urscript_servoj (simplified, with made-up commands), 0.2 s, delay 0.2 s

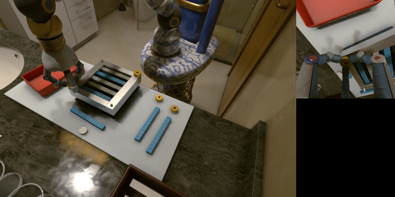R joints 31 39 50 79 -30 75 -116, 585 -7 84, 1 0 -100, -72 70 -1, 21, tips 0 -19 132, 16 8 132, -16 9 132. Torso joints 401. Camera 722 414 481, -51 -39 -77, -65 76 4
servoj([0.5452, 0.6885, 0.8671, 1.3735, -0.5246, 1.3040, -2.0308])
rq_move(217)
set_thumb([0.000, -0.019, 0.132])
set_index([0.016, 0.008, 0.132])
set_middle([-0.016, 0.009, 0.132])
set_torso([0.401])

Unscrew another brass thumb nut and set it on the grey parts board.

servoj([0.6172, 0.7531, 1.0272, 1.3667, -0.6412, 1.3595, -2.7631])
rq_move(243)
set_thumb([0.000, -0.017, 0.130])
set_index([0.011, 0.006, 0.130])
set_middle([-0.012, 0.008, 0.129])
